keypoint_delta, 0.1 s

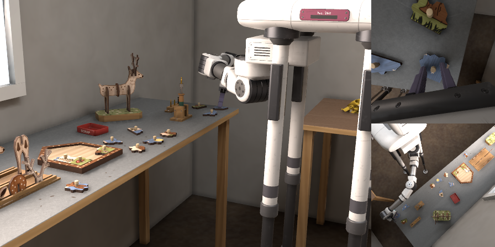R 175 508 2331, -18 98 2, 9 -1 100, 30. Base. Camera 1385, 0 25 97, 100 -1 0

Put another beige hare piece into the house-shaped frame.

R501500500503500531497500471 B500500500
